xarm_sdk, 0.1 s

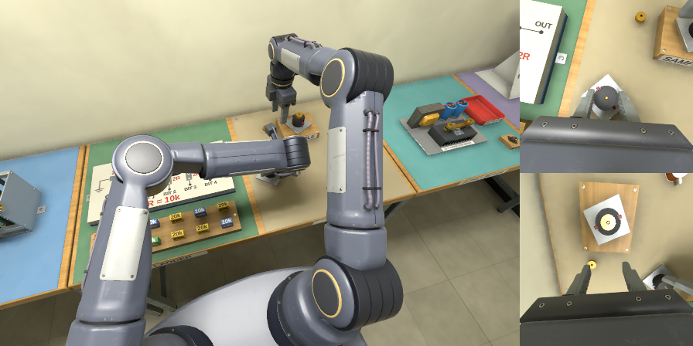R 617 -321 101, -1 0 -100, -100 -4 1, 54. L 465 -229 43, 50 2 -87, 2 -100 -1, 41. Camera 41 -28 691, 53 -20 -82, -36 -93 0
right.set_servo_cartesian([616.9, -320.9, 101.4, 179.7, 0.3, -87.9])
right.set_gripper_position(420)
left.set_servo_cartesian([465.5, -229.1, 42.7, -179.2, -30.1, 0.7])
left.set_gripper_position(317)

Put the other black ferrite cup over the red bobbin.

right.set_servo_cartesian([616.8, -320.9, 101.3, 179.7, 0.2, -87.9])
right.set_gripper_position(343)
left.set_servo_cartesian([465.4, -229.3, 42.7, -179.3, -30.1, 0.7])
left.set_gripper_position(417)
